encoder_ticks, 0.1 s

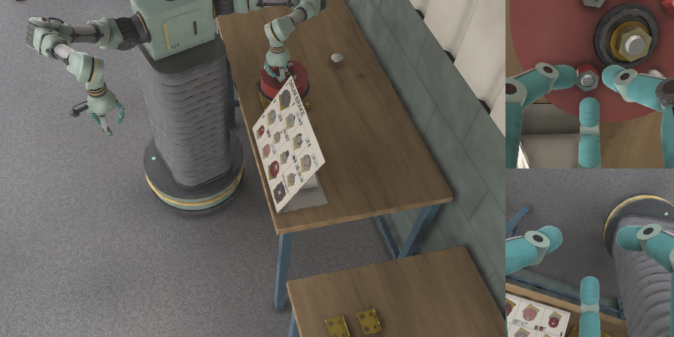R joints 153 53 -145 90 -94 112 5, 443 -429 323, 1 1 -100, -93 36 0, 50, tips 0 -33 147, 28 16 147, -28 17 146. L joints 100 57 -91 127 -124 125 134, 371 282 159, -6 13 -99, -28 95 14, 24, tips 0 20 147, 17 -10 147, -17 -10 146. Torso joints 336. Base. Camera 1621 -579 1518, -52 31 -80, 51 86 0
3786,2656,401,3069,973,3321,2102,50,0,-33,147,28,16,147,-28,17,146,3185,2691,1011,3498,632,3471,3571,24,0,20,147,17,-10,147,-17,-10,146,336,0,0,2048

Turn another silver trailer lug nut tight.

3786,2656,401,3069,973,3321,2102,50,0,-34,147,29,16,147,-28,17,147,3139,2691,1043,3500,601,3486,3777,25,0,20,147,18,-11,147,-18,-10,146,336,0,0,2048
